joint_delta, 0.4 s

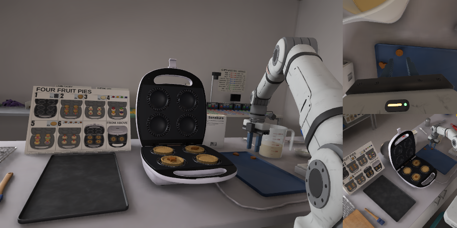R joints 31 52 65 1 62 52, 647 -355 57, 1 1 -100, -99 -10 -1, 34. Torso joints 531. Base. Camera -102 352 327, 92 -37 -15, -36 -93 7

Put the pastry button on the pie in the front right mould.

R508516484500500497500 B500500500
